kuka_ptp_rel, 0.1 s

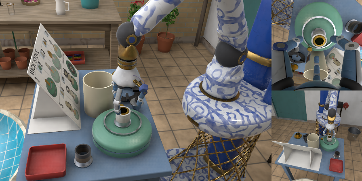R joints 0 20 -16 115 8 45 7, 454 -94 875, 0 0 -100, 89 -45 0, 82, tips 0 -50 147, 43 24 147, -41 24 147. Torso joints 465. Base. Camera 849 486 1424, -49 -65 -58, -83 56 7

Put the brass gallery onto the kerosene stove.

PTP_REL {A1 1.65, A2 -1.89, A3 -0.70, A4 2.38, A5 -0.36, A6 -0.52, A7 -2.26}
GRIP(92.1)
